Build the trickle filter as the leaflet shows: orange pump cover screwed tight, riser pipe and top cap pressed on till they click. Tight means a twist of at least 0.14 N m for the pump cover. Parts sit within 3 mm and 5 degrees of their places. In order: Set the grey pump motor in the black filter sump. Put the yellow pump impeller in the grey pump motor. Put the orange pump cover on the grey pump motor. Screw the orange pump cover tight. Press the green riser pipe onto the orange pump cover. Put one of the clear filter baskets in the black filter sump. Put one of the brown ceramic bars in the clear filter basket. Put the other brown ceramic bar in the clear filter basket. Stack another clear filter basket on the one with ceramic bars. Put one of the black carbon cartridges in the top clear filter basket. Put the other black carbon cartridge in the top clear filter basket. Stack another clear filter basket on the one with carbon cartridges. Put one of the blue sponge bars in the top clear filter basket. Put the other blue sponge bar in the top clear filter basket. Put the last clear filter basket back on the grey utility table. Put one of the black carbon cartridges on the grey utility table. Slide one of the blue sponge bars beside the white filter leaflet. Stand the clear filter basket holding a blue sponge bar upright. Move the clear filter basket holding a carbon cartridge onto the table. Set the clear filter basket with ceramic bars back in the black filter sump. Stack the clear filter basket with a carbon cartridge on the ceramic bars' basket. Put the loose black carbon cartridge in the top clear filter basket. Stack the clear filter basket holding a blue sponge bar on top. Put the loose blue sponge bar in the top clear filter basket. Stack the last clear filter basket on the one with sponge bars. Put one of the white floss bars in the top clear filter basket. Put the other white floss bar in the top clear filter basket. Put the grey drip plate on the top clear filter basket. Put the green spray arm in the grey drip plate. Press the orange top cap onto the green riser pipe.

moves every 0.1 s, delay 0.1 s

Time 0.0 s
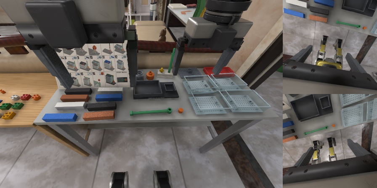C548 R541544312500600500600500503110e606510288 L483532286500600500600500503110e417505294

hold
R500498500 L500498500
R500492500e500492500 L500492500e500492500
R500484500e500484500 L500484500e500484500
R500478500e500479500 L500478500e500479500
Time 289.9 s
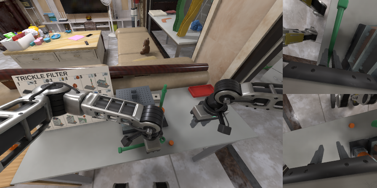C548 R565609303500600500401500483042e624533267 L509618285500600500478500598013e438557297

hold
L500495501
L500488503
L500476507
L500465510
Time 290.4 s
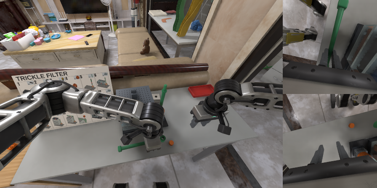C548 R565609303500600500401500483042e624533267 L509615286500600500478500598013e438556298

L501456511
L501452512500501501500
L501450513
L500451515
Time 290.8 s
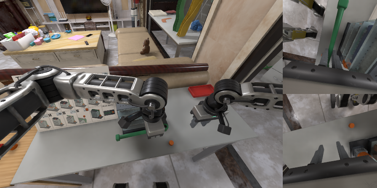C548 R565609303500600500401500483042e624533267 L510596291500600501479499598013e438547301

L500453519499501500500
L500455524e500462504
L501459531e500460504
Re499499502 L501464537501500500500e502469502
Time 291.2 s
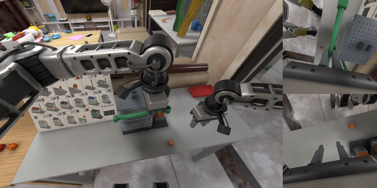C548 R565610303500600500401500483042e624533267 L510578299500600499480500598013e439534303

L502471540e502472499
L502475541500501500500e506474499
L501484536
L501493529
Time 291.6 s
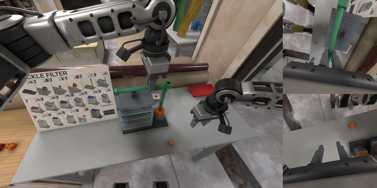C548 R565609303500600500401500483042e624532267 L510563318500600499481501598013e440521303

L500504517501500500500
L500509506
L500508501
hold
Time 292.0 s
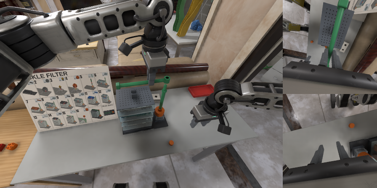C548 R565609303500600500401500483042e624532267 L510564324500600500481500598013e442520304

hold
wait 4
L500504500
L500509500
L500510500
